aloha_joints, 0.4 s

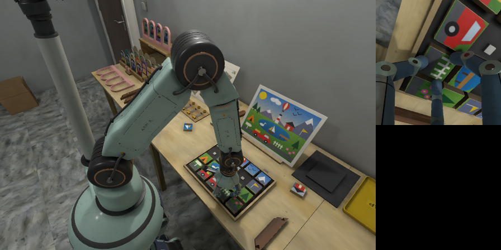R joints 22 31 131 11 13 -39, 321 -141 40, 0 0 -100, 100 10 0, 42, tips 0 -26 146, 27 12 147, -29 13 147. Torso joints 295. Base. Camera 0 -418 805, 36 63 -69, 85 -53 -4
[0.387, 0.534, 2.280, 0.195, 0.220, -0.672, 0.30, 0.000, -0.026, 0.146, 0.027, 0.012, 0.147, -0.029, 0.013, 0.147, 0.295, 0.000, 0.000, 0.000]

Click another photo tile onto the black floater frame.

[0.388, 0.529, 2.282, 0.198, 0.222, -0.675, 0.46, 0.000, -0.041, 0.146, 0.036, 0.021, 0.146, -0.036, 0.021, 0.146, 0.295, 0.000, 0.000, 0.000]
